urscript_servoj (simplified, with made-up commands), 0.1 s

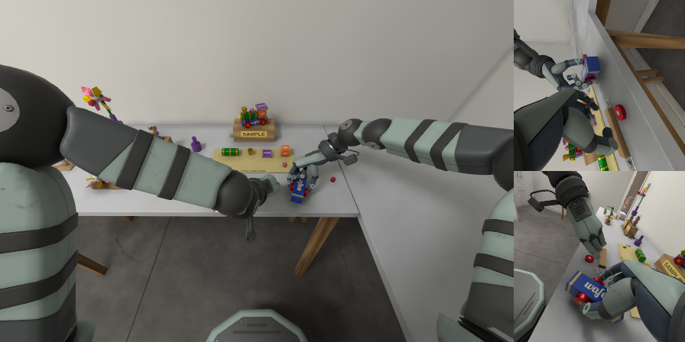R joints 128 33 33 88 3 -59 -62, 479 -127 37, -44 15 -89, 32 95 1, 28, tips 12 11 104, 13 66 105, 6 38 53, -8 36 47. L joints 138 6 59 125 47 25 -49, 463 -10 36, 54 29 -79, -47 88 1, 23, tips 14 -15 91, 13 -64 91, 6 -37 62, -8 -34 56. Torso joints 541. Base. Head 0 47. Camera 134 -1 474, 68 0 -73, 0 -100 0
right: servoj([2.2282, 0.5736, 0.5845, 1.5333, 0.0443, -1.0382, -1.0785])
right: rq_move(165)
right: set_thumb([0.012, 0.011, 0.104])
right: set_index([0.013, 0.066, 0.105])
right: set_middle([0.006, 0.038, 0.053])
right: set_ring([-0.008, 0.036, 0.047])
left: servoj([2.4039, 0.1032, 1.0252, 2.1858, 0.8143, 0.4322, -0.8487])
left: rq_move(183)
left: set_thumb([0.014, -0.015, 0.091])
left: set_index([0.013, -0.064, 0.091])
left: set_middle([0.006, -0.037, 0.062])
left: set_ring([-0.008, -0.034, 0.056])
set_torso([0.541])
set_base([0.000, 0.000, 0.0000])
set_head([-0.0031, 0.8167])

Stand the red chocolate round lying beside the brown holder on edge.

right: servoj([2.2196, 0.5549, 0.5660, 1.5049, 0.0333, -1.0847, -1.1136])
right: rq_move(212)
right: set_thumb([0.014, 0.027, 0.101])
right: set_index([0.015, 0.049, 0.102])
left: servoj([2.4038, 0.1053, 1.0247, 2.1862, 0.8135, 0.4324, -0.8500])
left: set_index([0.013, -0.065, 0.092])
set_base([0.000, 0.000, -0.0001])
